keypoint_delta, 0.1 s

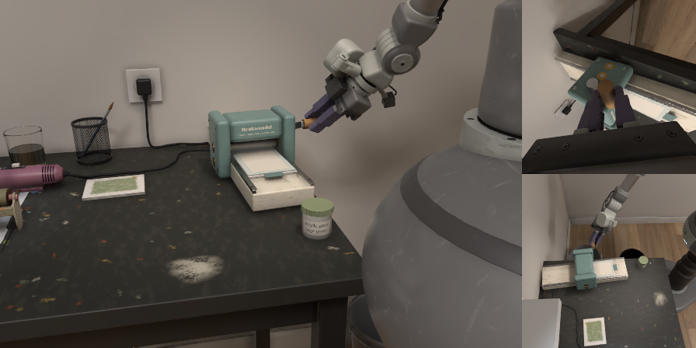R 111 260 981, -63 69 36, 22 61 -76, 21. Camera 379, -1 36 93, 100 1 0

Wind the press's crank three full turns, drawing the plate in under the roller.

R490463531501501497499496504
